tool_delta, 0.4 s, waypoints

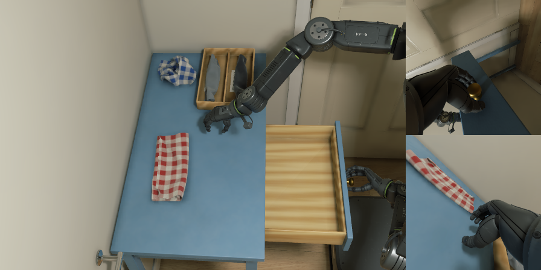R -56 1318 1024, -21 98 2, -97 -21 9, 39, tips 12 13 105, 18 65 106, 3 65 105, -11 66 102, -23 68 92. L 402 1450 863, -92 38 8, -8 0 -100, 39, tips 13 -13 105, 18 -65 106, 4 -65 105, -10 -66 102, -24 -68 92. Base. Camera 2154, -6 79 60, 100 8 0

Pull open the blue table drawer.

R500500500t500500500i500500500m500501500r500500500l500500500 L496500497500500500507t500504500i500497500m500496500r499494500l500497500
